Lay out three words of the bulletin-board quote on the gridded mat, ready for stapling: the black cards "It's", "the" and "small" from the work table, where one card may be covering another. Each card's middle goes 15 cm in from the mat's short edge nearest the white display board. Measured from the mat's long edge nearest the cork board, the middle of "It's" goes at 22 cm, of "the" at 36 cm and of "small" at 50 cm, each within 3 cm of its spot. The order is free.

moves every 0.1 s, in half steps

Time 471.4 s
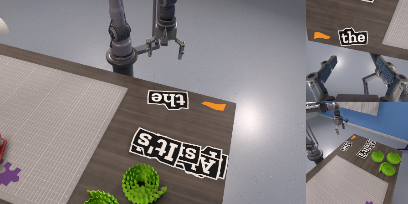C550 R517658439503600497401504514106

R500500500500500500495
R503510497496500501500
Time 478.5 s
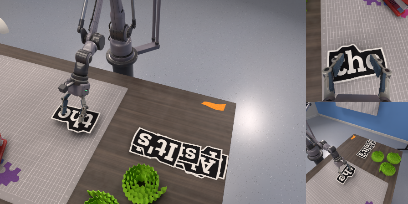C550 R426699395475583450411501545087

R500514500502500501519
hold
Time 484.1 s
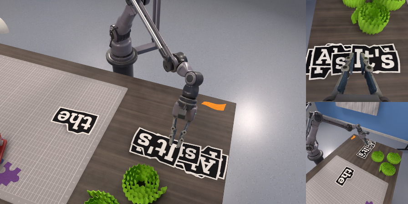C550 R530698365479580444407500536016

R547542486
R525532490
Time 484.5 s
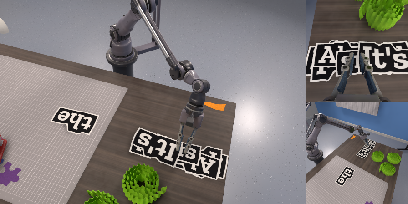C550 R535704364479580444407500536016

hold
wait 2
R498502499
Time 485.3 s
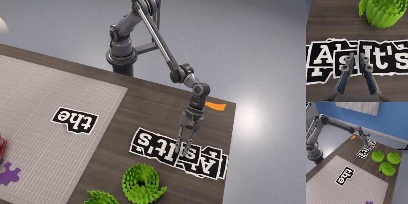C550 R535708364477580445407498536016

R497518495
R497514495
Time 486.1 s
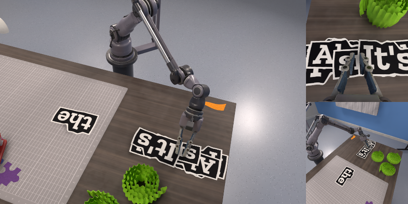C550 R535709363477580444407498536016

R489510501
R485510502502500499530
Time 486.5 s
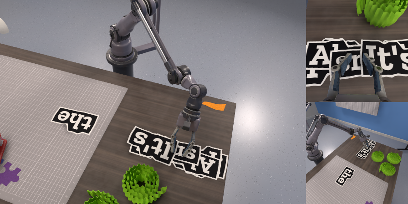C550 R533710364478580445407499536047

R480510507
R480510505500500500521
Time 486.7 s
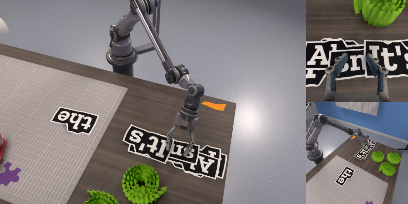C550 R530710365478580444407499536065

R478510505
R481510503502500499522
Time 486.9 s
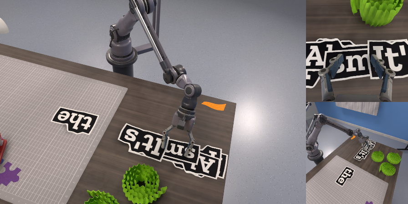C550 R528711365478580444407500536083

R477512502
R482508499
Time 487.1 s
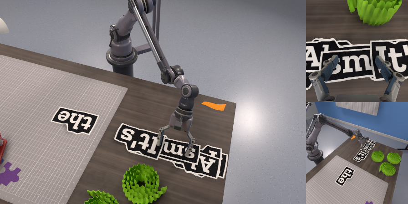C550 R526712365479581445407500536101

R487506501
R492500500499502502497
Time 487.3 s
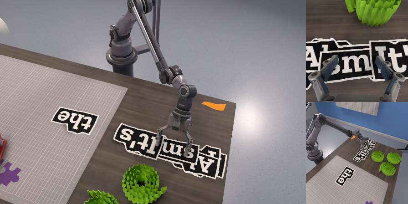C550 R525712365479580444407501536102

R494488500
R482478504501502502496
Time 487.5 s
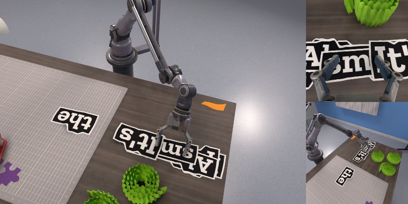C550 R524712365478580444407500537098

R458472511504506501500
R431474519504510499497
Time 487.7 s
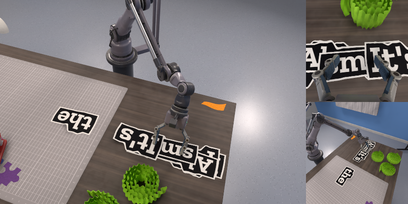C550 R520708366477581446408499539096

R414480527504512499500
R405488531502514499500
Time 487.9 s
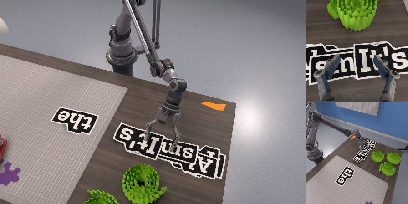C550 R513706368475582448409499542092

R404496533502514499500
R413502531502512501500
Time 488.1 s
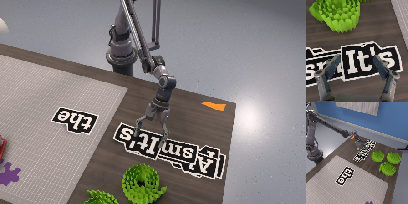C550 R500705372473582450412500547092

R432506523
R459506514
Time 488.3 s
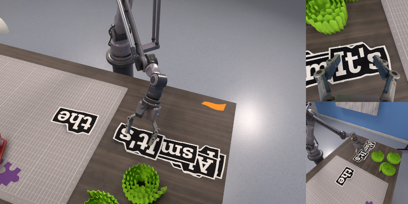C550 R492706375471583451413499550092

R484502506500502500500
hold
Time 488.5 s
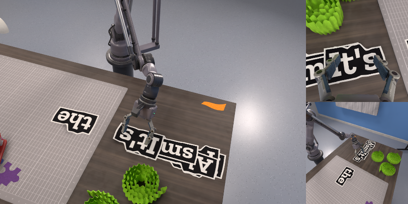C550 R490706376471583451413499550092

hold
hold
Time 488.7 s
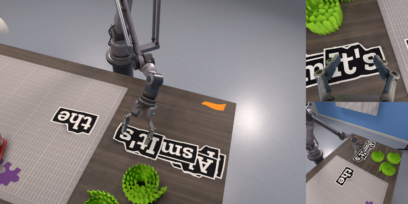C550 R490706376471583452414499550092

R503508497500498500500
R510518492500492500500
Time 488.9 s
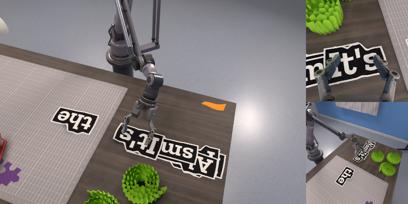C550 R490707375472583451413499549092

R510524492500490500500
R508524494498492499500
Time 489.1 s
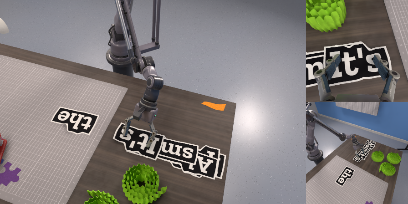C550 R492710375474582450411499546092

R503518497
R499510498
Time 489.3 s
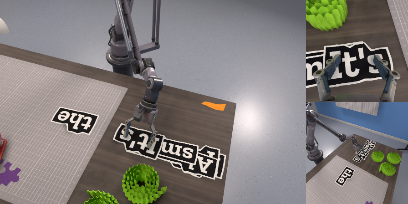C550 R492711374475582449411500545093

R501504498502500501490
R504502499502500501490
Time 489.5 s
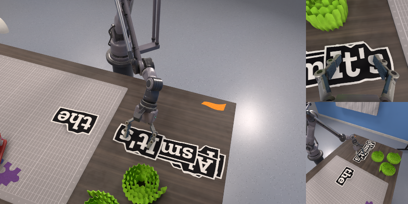C550 R492711374475582449410501545086

R507502498501500502490
R507506496501500502490
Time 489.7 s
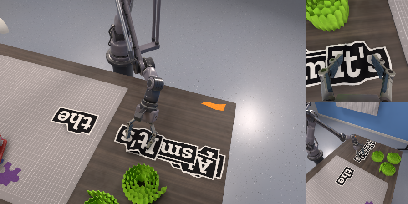C550 R493710374475582448410501544080

R511504497501500502490
R512506495501502502490
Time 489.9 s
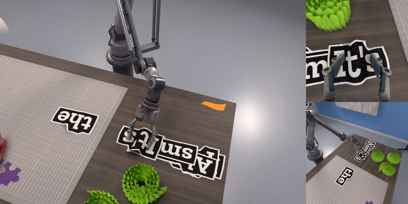C550 R494710374475582448410500544075

R514506495502500501490
R510508494502500501490
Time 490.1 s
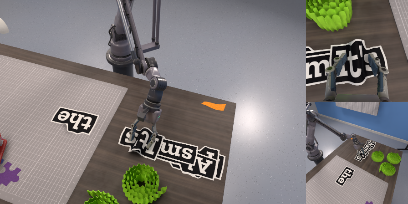C550 R495710373474582449410500544064

R512498495502500501490
R514488493502502499490
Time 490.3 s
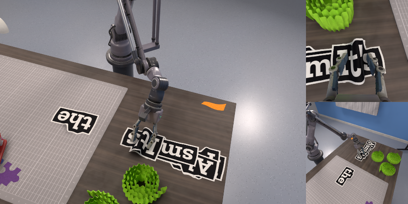C550 R497709373474582449410499544054

R511472490501502498490
R507452487500500500494
